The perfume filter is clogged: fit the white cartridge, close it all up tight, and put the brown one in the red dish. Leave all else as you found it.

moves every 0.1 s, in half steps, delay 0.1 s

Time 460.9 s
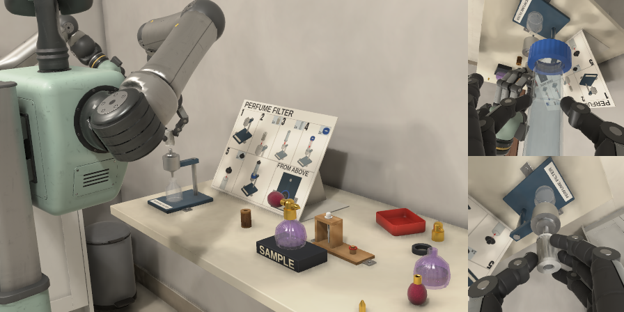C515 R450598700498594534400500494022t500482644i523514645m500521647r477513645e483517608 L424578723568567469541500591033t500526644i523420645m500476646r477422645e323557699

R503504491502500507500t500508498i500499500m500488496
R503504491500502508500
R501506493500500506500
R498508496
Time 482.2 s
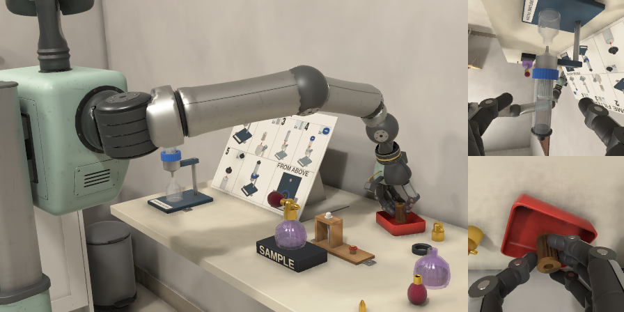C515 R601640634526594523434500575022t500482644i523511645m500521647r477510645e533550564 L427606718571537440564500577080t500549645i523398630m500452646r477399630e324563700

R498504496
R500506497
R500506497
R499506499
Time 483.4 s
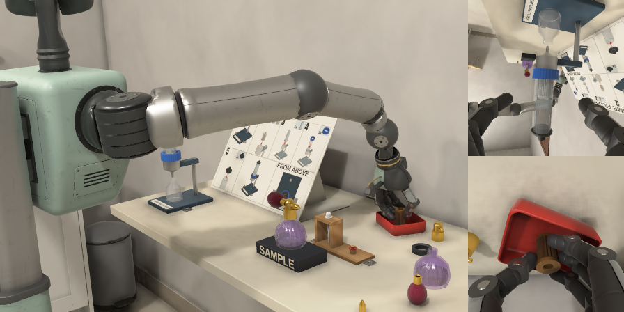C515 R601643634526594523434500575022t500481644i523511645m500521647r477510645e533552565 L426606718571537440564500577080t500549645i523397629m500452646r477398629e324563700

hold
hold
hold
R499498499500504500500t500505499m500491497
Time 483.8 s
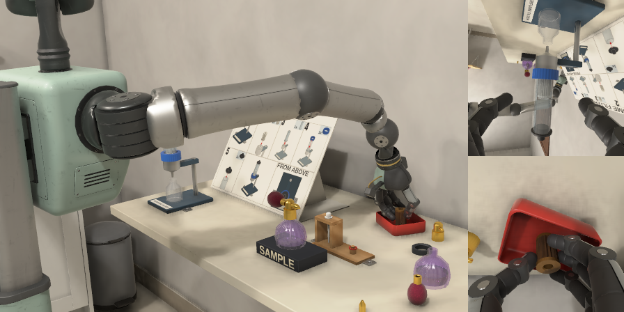C515 R601644634526594523434500575022t500481644i523511645m500521647r477510645e533552565 L427606718571537440564500577080t500549645i523397629m500452646r477398629e324563700

R499498499500508500500t500501500m500498500
Rt500499500m500501500
Ri500501500r500501500
R500500494i500502500m500501500r500502500
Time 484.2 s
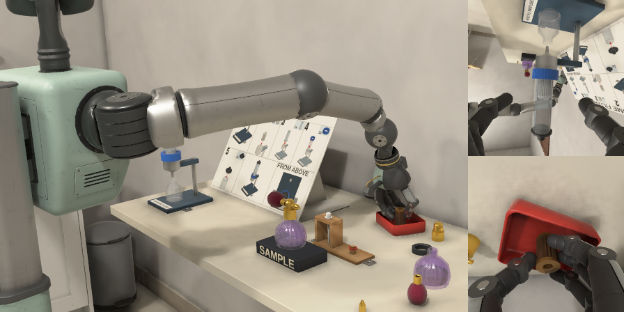C515 R600643634527594522437500577025t500480645i523511645m500522647r477510645e532552565 L427606718571537440564500577080t500549645i523397629m500452646r477398629e324563700

Rt500499500
Rt500496499i500505500m500504499r500505500
R499496499t500491500i500511501m500507499r500512501
R497486497t500491500i500514501m500508499r500514501
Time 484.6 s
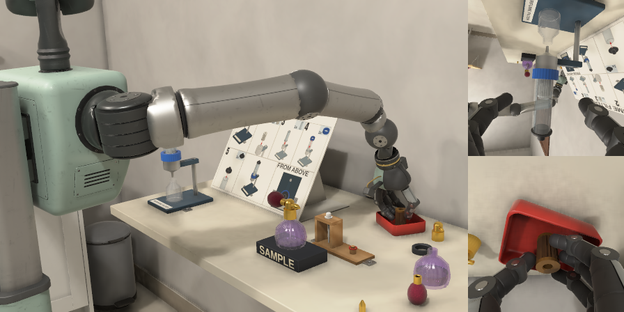C515 R601644634527594522437500577029t500478645i523514645m500524647r477514645e532552565 L427606718571537440564500577080t500549645i523397629m500452646r477398629e324563700

R498470496t500494500i500512501m500504500r500512501
R500448494t500497500m500501500r500507501
R497430494m500498500
R490420490t500496500i500504500m500501500r500505500
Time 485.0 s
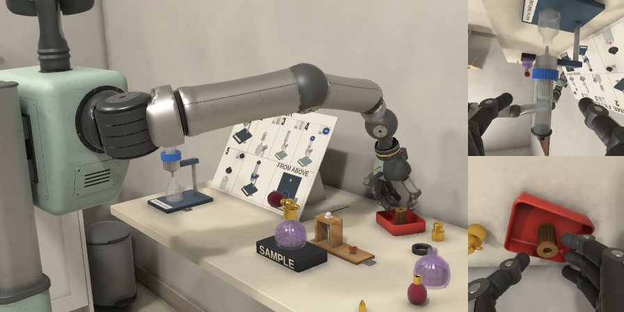C515 R601636633527594522437500577041t500471645i523527646m500530647r477527646e532549564 L427606718571537440564500577080t500549645i523397629m500452646r477398629e324563700

R484414485i500504500r500504500
R479416478
R477420475
R481442479e495464482
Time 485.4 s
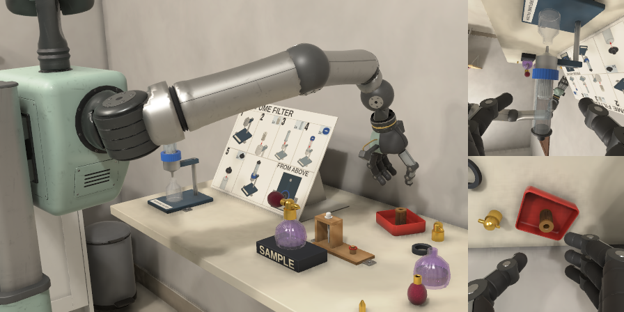C515 R597618631527594522437500577045t500468645i523531646m500531647r477530646e532539557 L427606718571537440564500577080t500549645i523397629m500452646r477398629e324563700

R487462488
R493482493
hold
hold
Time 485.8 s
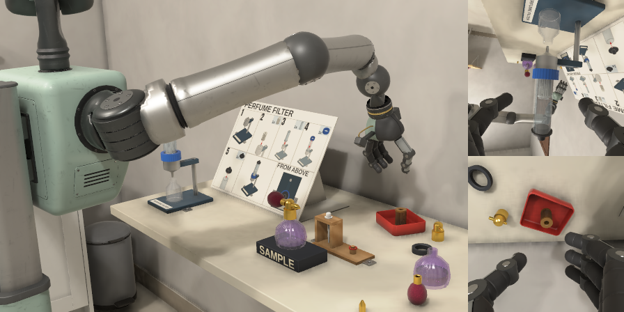C515 R595611629527594522437500577046t500467645i523531646m500531647r477531646e532533553 L427606718571537440564500577080t500549645i523397629m500452646r477398629e324563700

hold
hold
hold
hold
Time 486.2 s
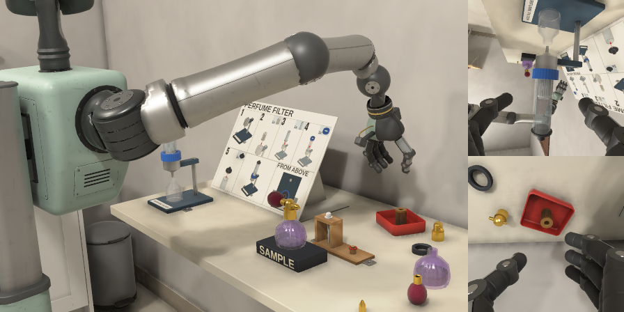C515 R595611629526594522437500577046t500467645i523531646m500531647r477531646e532533553 L427606718571537440564500577080t500549645i523397629m500452646r477398629e324563700

hold
hold
hold
hold
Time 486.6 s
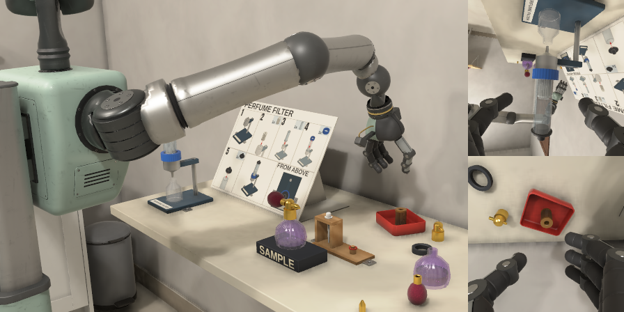C515 R595611629526594522437500577046t500467645i523531646m500531647r477531646e532533553 L427606718571537440564500577080t500549645i523397629m500452646r477398629e324563700

done
